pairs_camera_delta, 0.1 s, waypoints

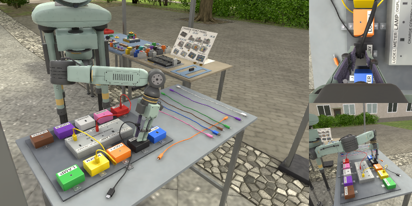R -62 131 938, -28 93 23, -67 -36 65, 27. Base. Camera 628, 3 -89 -46

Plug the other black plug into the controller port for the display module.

position x=+7 y=-20 z=-5 rotation rx=-0.3 ry=-0.1 rz=+0.0 | base forward=+0 left=+1 turn_left=+0.0
